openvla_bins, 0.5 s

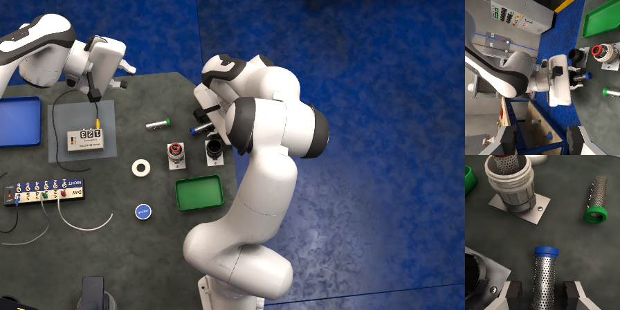R -79 -86 1936, -63 57 53, -52 -81 26, 40. L -274 -199 1713, 89 33 31, -44 50 74, 48. Camera 1821, 4 -33 -94

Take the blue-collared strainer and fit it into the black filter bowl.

128 128 128 128 128 128 0 128 128 128 128 128 128 153
